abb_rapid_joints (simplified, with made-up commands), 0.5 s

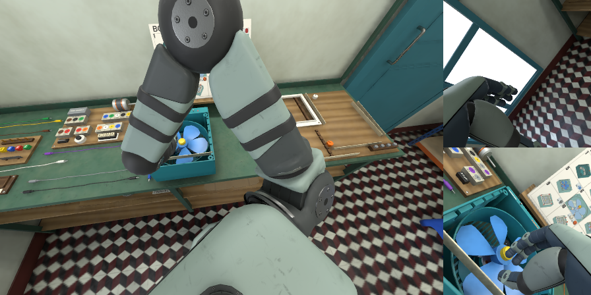R joints 142 -4 47 126 64 0 57, 444 -110 173, 7 -5 -100, 84 -54 9, 16, tips 12 25 105, 20 54 106, 5 54 105, -8 34 55. L joints 153 33 -103 127 -58 8 -34, 141 589 169, 0 0 -100, -63 -78 0, 81, tips 13 10 103, 18 -89 104, 3 -89 105, -11 -90 102. Torso joints 719. Base. Head -43 57. Camera 104 -45 638, 40 -37 -84, -68 -74 0
T_ROB_R: MoveAbsJ [141.6,-4.2,47.0,125.7,63.6,0.1,57.2], v10, fine, tool0;
T_ROB_R: g_MoveTo 16.0;
T_ROB_R: Set_thumb [12.3,25.2,104.6];
T_ROB_R: Set_index [20.0,53.9,105.6];
T_ROB_R: Set_middle [5.4,53.8,105.3];
T_ROB_R: Set_ring [-8.3,33.9,54.7];
T_ROB_L: MoveAbsJ [153.0,32.8,-103.5,126.9,-58.2,8.2,-33.8], v10, fine, tool0;
T_ROB_L: g_MoveTo 80.6;
T_ROB_L: Set_thumb [12.6,10.3,103.3];
T_ROB_L: Set_index [17.7,-89.0,104.3];
T_ROB_L: Set_middle [3.4,-89.5,105.3];
T_ROB_L: Set_ring [-10.6,-90.1,102.1];
Set_torso [718.7];
Set_base [0.0,0.0,0.0];
Set_head [-42.6,57.2];

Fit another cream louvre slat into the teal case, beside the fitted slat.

T_ROB_R: MoveAbsJ [141.8,-4.0,46.9,126.1,63.6,0.3,57.3], v30, fine, tool0;
T_ROB_R: g_MoveTo 15.9;
T_ROB_R: Set_thumb [12.2,25.4,104.5];
T_ROB_R: Set_index [20.0,53.8,105.6];
T_ROB_R: Set_middle [5.4,53.7,105.3];
T_ROB_R: Set_ring [-8.3,33.9,54.8];
T_ROB_L: MoveAbsJ [153.1,32.6,-103.6,127.3,-58.3,8.2,-34.1], v40, fine, tool0;
Set_base [-1.6,-2.1,-1.6];
